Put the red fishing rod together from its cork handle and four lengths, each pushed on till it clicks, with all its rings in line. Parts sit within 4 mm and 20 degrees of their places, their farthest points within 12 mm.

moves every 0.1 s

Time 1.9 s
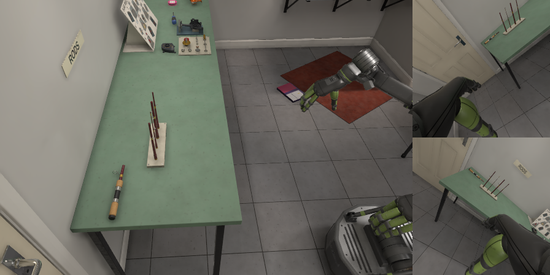C547 R610682460499600500400499497096t515488623i521606624m504606625r487607622l472604602e671677513 L621667336500600500600500502096t515512623i521394624m504394625r487393622l472396602e688661289

R501499500 L501499500
R501499499
R501500496499499500500
R501501491496499500500
R501502484494498500500e500500500
R502503478492497500500e500500500
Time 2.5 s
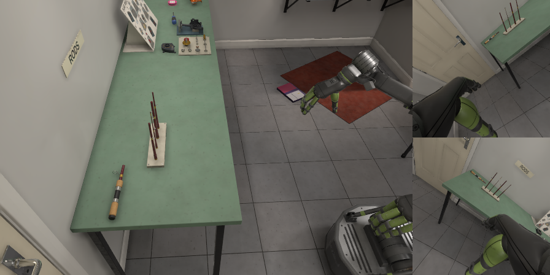C547 R610683456500600495400499496096t515488623i521606624m504606625r487607622l472604602e670677513 L621667336500600500600500502096t515512623i521394624m504394625r487393622l472396602e688661289

R503504472489496500500e499501499
R505505465486496499500e498502498
R507505460483496497500e497501497
R511504455481495496500e497502497
R515503451478495494500e497502497
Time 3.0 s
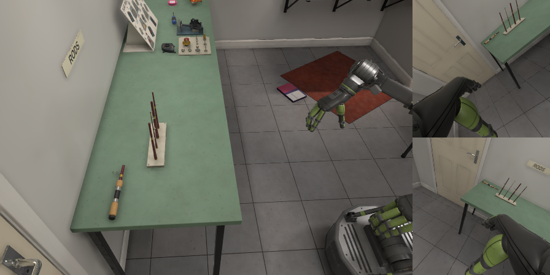C547 R613686435505595468401501488096t515488623i521606624m504606625r487607622l472604602e669678512 L621667336500600501600500502096t515512623i521394624m504394625r487393622l472396602e688661289

R520502448475496491500e497503497
R524500446473497487500e496501495
R528497447472497484500e496502495
R531493448471498480500e496504496
R532489451469499476500e495504494
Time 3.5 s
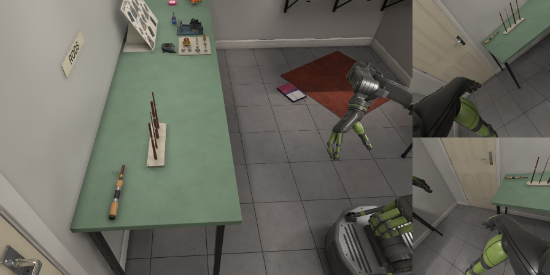C547 R627684404529564429404518477096t515488623i521606624m504606625r487607622l472604602e667679509 L621667336500600501600500502096t515512623i521394624m504394625r487393622l472396602e688661289

R532485455469500472500e496504496
R531482461469501468500e496503495
R527480467469502464500e496504495
R520478473470504460500e496504495
R513479479472505457500e495504493
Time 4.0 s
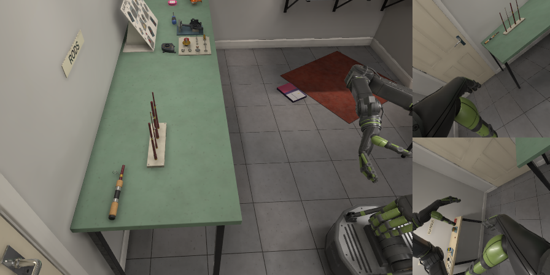C547 R642672383543491410426554459096t515488623i521606624m504606625r487607622l472604602e665681507 L621667336500600501600500502096t515512623i521394624m504394625r487393622l472396602e688661289

R505482485474506456500e495506494
R497487491475507454500e495507493
R490492495475508453500
R485495497476508452500
R483498497477508451500
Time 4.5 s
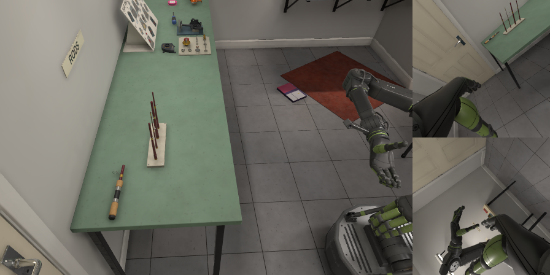C547 R637664378495431428477571434096t515488623i521606624m504606625r487607622l472604602e662683503 L621667336500600501600500502096t515512623i521394624m504394625r487393622l472396602e688661289

R482504497477508451500e490502483
R482511499479509453500e491500484
R483519502480510455500e492502484
R485527503482510457500e492504484
R488529505484511460500e493502484
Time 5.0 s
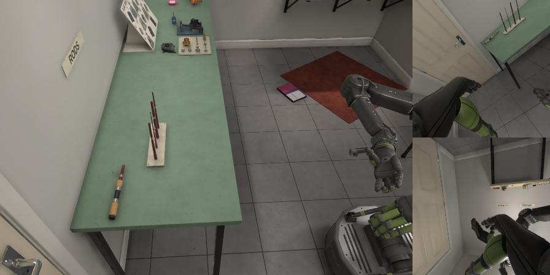C547 R624673379426444462516541410096t515488623i521606624m504606625r487607622l472604602e657685494 L621667336500600501600500502096t515512623i521394624m504394625r487393622l472396602e688661290

R492533507486512463500e493503485 Le500498499
R495537509487513466500e494503486
R499533510489513470500e495501486
R502535510491513473500e495504488
R504530510492512477500e496501488
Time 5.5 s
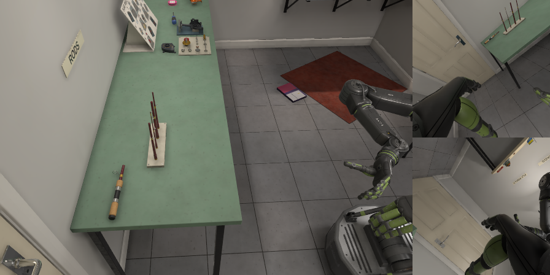C547 R621694384401493490509510401096t515488623i521606624m504606625r487607622l472604602e654686487 L621667336500600501600500502096t515512623i521394624m504394625r487393622l472396602e688661290

R506528511494511481500e497501490
R506524511496511484500e497502492
R506519509497509487500e497503492
R506515507497507490500e498501494 Le500498500
R505510506498506493500e499501494
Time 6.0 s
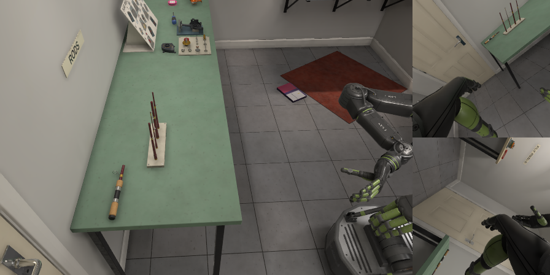C547 R623707390403521508492501400096t515488623i521606624m504606625r487607622l472604602e652687483 L621667336500600501600500502096t515512623i521394624m504394625r487393622l472396602e688660289

R504507505499504495500e499500497
hold
hold
hold
R501499501
hold
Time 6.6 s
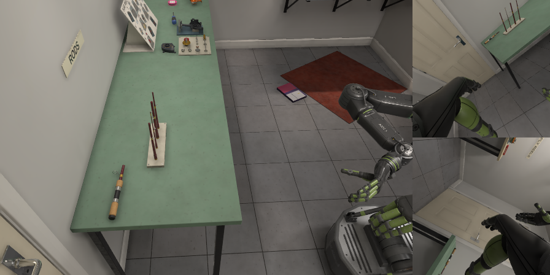C547 R624710391404526511489500401096t515488623i521606624m504606625r487607622l472604602e652687482 L621667336500600501600500502096t515512623i521394624m504394625r487393622l472396602e688661289

B501499500
B505498500
B511495501
B518492501
B524489501
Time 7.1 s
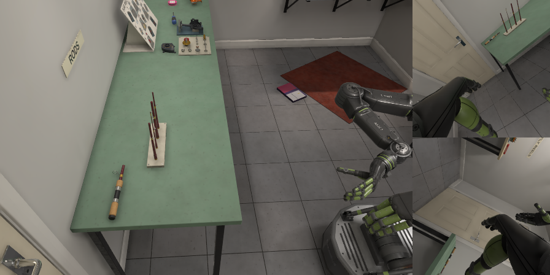C547 R619709393404526511489500401096t515488623i521606624m504606625r487607622l472604602e648687484 L616667338500600501600500502096t515512623i521394624m504394625r487393622l472396602e684661291

B530486501
B535484502
B540482502
B545479502
B550477502
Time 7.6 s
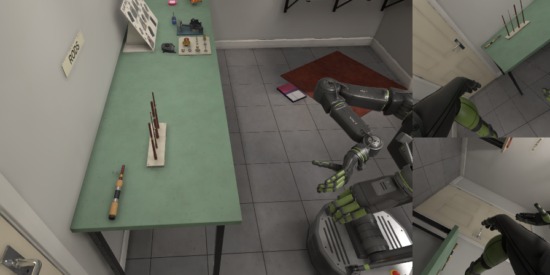C547 R598709401404526510490500401096t515488623i521606624m504606625r487607622l472604602e627687492 L595667346500600501600500503096t515512623i521394624m504394625r487393622l472396602e665661299

B553476503
B556474503
B560472503
B563471503
B565471503
